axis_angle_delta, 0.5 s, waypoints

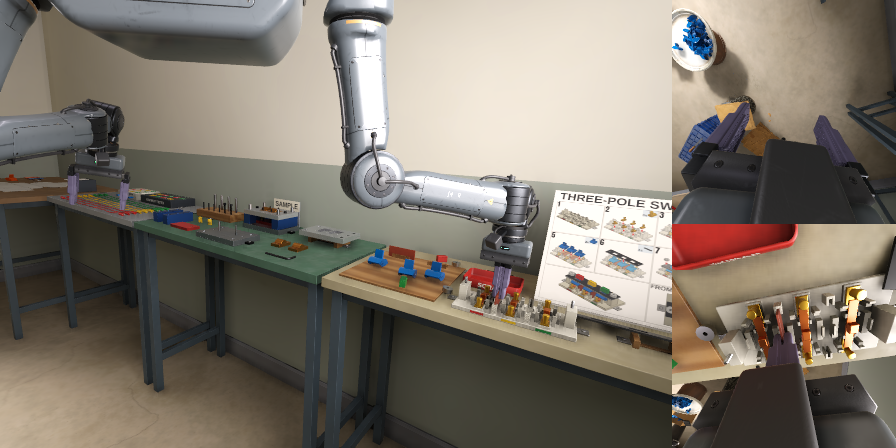R 158 -615 39, 0 1 -100, -57 -82 0, 2. L 314 358 177, 10 20 -97, 38 -91 -15, 94. Base. Camera -573 -210 334, 98 -4 -21, -3 -100 5

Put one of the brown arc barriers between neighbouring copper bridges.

right position: 0.0 0.0 -0.2; rotation: -0.80 -0.54 -0.28 0.1; gripper: 1.4
left position: 0.0 0.0 0.0
base: 0.0 0.0 0.0
